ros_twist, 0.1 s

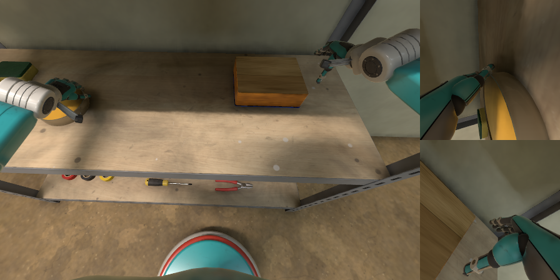R 556 -254 93, 33 10 -94, 94 -6 32, 63, tips 10 -8 81, 14 69 82, 3 70 83, -8 70 80, -19 69 68. L 487 395 19, 17 52 -84, -98 16 -10, 11, tips 45 -58 57, 20 -77 77, 4 -82 82, -13 -77 78, -28 -65 67. Head 2 60. Camera 181 3 364, 50 2 -87, 4 -100 0

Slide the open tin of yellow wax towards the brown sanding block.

right_twist: {linear: {x: 0.000, y: 0.000, z: 0.000}, angular: {x: 0.00, y: 0.00, z: 0.00}}
right_gripper: {position: 0.063}
right_thumb: {thumb_x: 0.000, thumb_y: 0.000, thumb_z: 0.000}
right_index: {index_x: 0.000, index_y: 0.000, index_z: 0.000}
right_middle: {middle_x: 0.000, middle_y: 0.000, middle_z: 0.000}
right_ring: {ring_x: 0.000, ring_y: 0.000, ring_z: 0.000}
right_little: {little_x: 0.000, little_y: 0.000, little_z: 0.000}
left_twist: {linear: {x: -0.049, y: 0.053, z: 0.003}, angular: {x: 0.00, y: 0.00, z: 0.00}}
left_gripper: {position: 0.011}
left_thumb: {thumb_x: 0.000, thumb_y: 0.000, thumb_z: 0.000}
left_index: {index_x: 0.000, index_y: 0.000, index_z: 0.000}
left_middle: {middle_x: 0.000, middle_y: 0.000, middle_z: 0.000}
left_ring: {ring_x: 0.000, ring_y: 0.000, ring_z: 0.000}
left_little: {little_x: 0.000, little_y: 0.000, little_z: 0.000}
head: {pan: 0.00, tilt: 0.00}
